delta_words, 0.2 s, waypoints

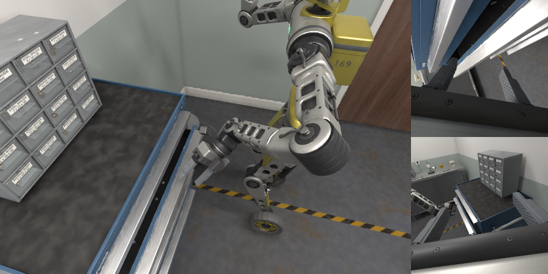R 73 236 975, -63 16 -76, -77 -11 62, 110. L -48 651 413, -67 62 -40, 59 78 22, 74. Camera 793, 0 74 67, 100 0 0

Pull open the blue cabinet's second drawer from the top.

R right 0 L down 14 away 15 tipnear 3 cw 8
